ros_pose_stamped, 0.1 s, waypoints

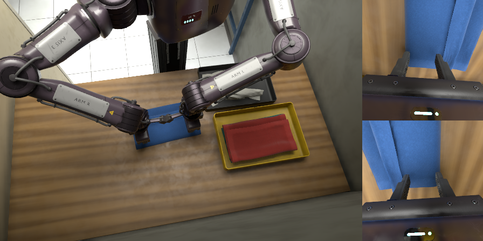R 291 -297 56, 0 0 -100, 98 -20 0, 51. L 328 -112 57, 0 0 -100, -98 20 0, 50. Base. Camera 588 -308 1012, -28 17 -94, 43 90 3
right_pose: {position: {x: 0.2906, y: -0.2968, z: 0.0559}, orientation: {x: -0.774, y: -0.633, z: 0.001, w: 0.002}}
right_gripper: {position: 0.0505}
left_pose: {position: {x: 0.3278, y: -0.1118, z: 0.0566}, orientation: {x: 0.633, y: -0.774, z: -0.002, w: 0.001}}
left_gripper: {position: 0.0502}
base: {forward: 0.0000, left: 0.0000, turn_left: 0.000}

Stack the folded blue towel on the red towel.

right_pose: {position: {x: 0.2907, y: -0.2963, z: 0.0559}, orientation: {x: -0.774, y: -0.633, z: 0.001, w: 0.002}}
left_pose: {position: {x: 0.3283, y: -0.1111, z: 0.0569}, orientation: {x: 0.633, y: -0.774, z: -0.002, w: 0.001}}
base: {forward: -0.0001, left: -0.0001, turn_left: 0.000}
